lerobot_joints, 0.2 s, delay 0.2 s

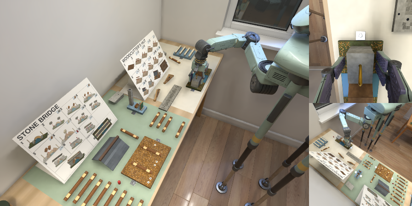R joints 56 98 -79 126 -76 94 -35, 600 57 56, -1 1 -100, 96 29 0, 66. Torso joints 591. Base. Camera 102 983 887, 48 -50 -72, -72 -69 0
{"j1.pos": 55.6, "j2.pos": 97.8, "j3.pos": -78.7, "j4.pos": 125.8, "j5.pos": -76.5, "j6.pos": 94.2, "j7.pos": -35.1, "grip.pos": 55, "t1.pos": 591.4, "forward.pos": 0.0, "left.pos": 0.0, "turn_left.pos": 0.0}

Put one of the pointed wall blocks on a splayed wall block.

{"j1.pos": 56.5, "j2.pos": 101.5, "j3.pos": -73.2, "j4.pos": 119.5, "j5.pos": -71.0, "j6.pos": 98.3, "j7.pos": -40.4, "grip.pos": 55, "t1.pos": 591.5, "forward.pos": 0.0, "left.pos": 0.0, "turn_left.pos": 0.0}
